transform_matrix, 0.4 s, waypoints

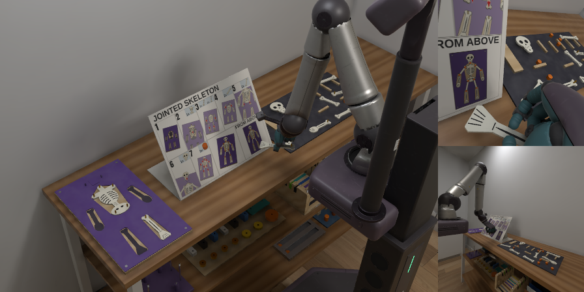R 394 29 92, 13 15 -98, 60 -80 -4, 3, tips 18 33 107, 18 58 108, 7 45 63, -10 42 56, -22 41 51. Base. Camera -555 1116 1364, 56 -49 -66, -66 -75 0
matrix: 0.786 0.605 0.130 0.394 0.587 -0.795 0.151 0.029 0.195 -0.042 -0.980 0.092; gripper: 0.003; thumb: 0.018 0.033 0.107; index: 0.018 0.058 0.108; middle: 0.007 0.045 0.063; ring: -0.010 0.042 0.056; little: -0.022 0.041 0.051
base: 0.000 0.000 0.000

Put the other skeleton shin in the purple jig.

matrix: 0.399 0.915 0.049 0.381 0.893 -0.401 0.205 0.144 0.207 -0.038 -0.978 0.092; gripper: 0.000; thumb: 0.018 0.039 0.104; index: 0.019 0.052 0.105; ring: -0.011 0.042 0.056
